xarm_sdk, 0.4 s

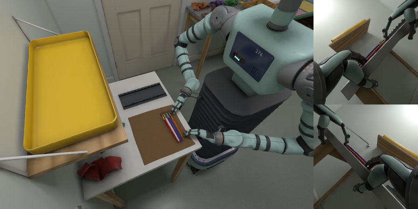R 364 -58 -17, 61 36 -70, 61 35 71, 62, tips 13 3 105, 18 77 105, 3 77 105. L 367 105 -16, 61 -35 -71, -61 35 -71, 61, tips 13 -3 104, 18 -76 105, 3 -76 105. Base. Camera 676 338 709, -26 -54 -80, -92 40 3
right.set_servo_cartesian([364.5, -58.0, -17.3, 134.7, -0.1, 120.4])
right.set_gripper_position(653)
right.move_thumb(12.8, 2.8, 104.6)
right.move_index(17.7, 77.4, 104.8)
right.move_middle(3.3, 77.1, 105.2)
left.set_servo_cartesian([367.2, 104.7, -16.4, -134.8, 0.0, -119.9])
left.set_gripper_position(638)
left.move_thumb(12.5, -3.3, 104.1)
left.move_index(17.8, -76.4, 105.3)
left.move_middle(3.2, -76.4, 105.1)
base.move(0.0, 0.0, 0.0)

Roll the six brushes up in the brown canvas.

right.set_servo_cartesian([362.9, -58.3, -19.2, 134.9, -0.1, 120.4])
right.set_gripper_position(624)
right.move_thumb(12.9, 2.7, 103.8)
right.move_index(17.8, 75.0, 105.9)
right.move_middle(3.3, 75.2, 105.3)
left.set_servo_cartesian([364.4, 105.3, -18.3, -135.0, 0.0, -119.9])
left.set_gripper_position(622)
left.move_thumb(12.6, -3.5, 104.1)
left.move_index(17.7, -74.7, 105.2)
left.move_middle(4.2, -74.8, 105.1)
